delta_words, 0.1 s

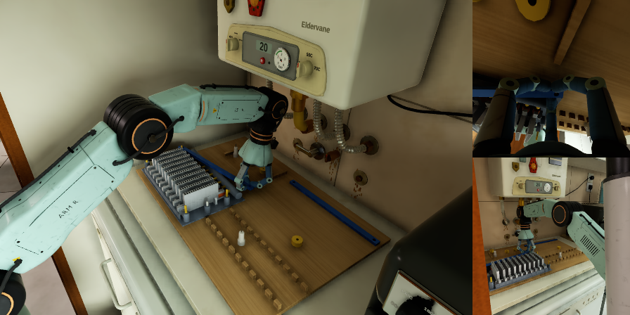R 41 560 741, -18 98 -8, 37 -1 -93, 11, tips 0 -8 132, 8 4 129, -20 12 133. Base. Camera 580, 1 53 85, 100 -1 0

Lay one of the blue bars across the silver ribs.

R left 2 up 6 near 2 tipright 3 close 11t500504497i497499498m509494496 B500500500
